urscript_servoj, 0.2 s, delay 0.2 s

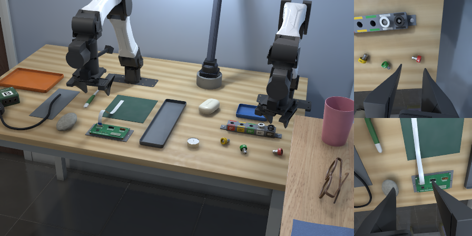R joints 1 25 74 81 90 -2, 397 -297 117, -1 0 -100, -5 100 0, 75. L joints 2 24 79 76 90 -14, 399 298 103, 1 0 -100, 28 96 0, 45. Camera 1678 316 835, -83 -22 -50, -27 96 2
servoj([0.0118, 0.4438, 1.2994, 1.4131, 1.5673, -0.0424]) # right
rq_move(0) # right
servoj([0.0361, 0.4175, 1.3874, 1.3289, 1.5670, -0.2450]) # left
rq_move(103) # left

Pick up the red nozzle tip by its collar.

servoj([0.0758, 0.4186, 1.4281, 1.2916, 1.5868, -0.4756]) # left
rq_move(154) # left
